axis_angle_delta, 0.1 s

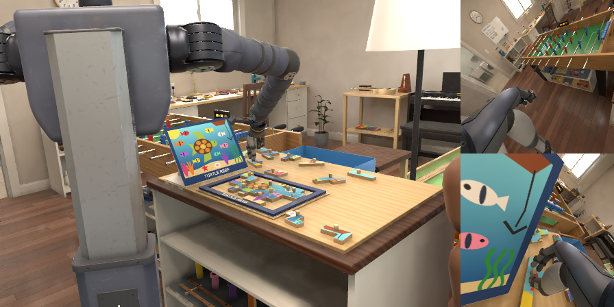R 621 -453 45, 0 0 -100, 100 -5 0, 14, tips 15 32 124, 24 61 126, 6 61 126, -10 40 66, -21 39 60. L 540 219 387, 0 0 -100, -100 0 0, 96, tips 15 12 123, 21 -106 124, 4 -106 125, -13 -107 122, -28 -104 102. Base. Camera -908 -139 473, 96 -14 -25, -16 -99 -5

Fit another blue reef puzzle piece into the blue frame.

right position: 0.0 0.0 -0.6; gripper: 0.5; thumb: 0.0 0.5 0.0; index: 0.0 -0.6 0.0; middle: 0.0 -0.6 -0.1; ring: 0.0 0.0 0.0; little: 0.0 0.0 0.0
left position: 0.0 0.0 0.0
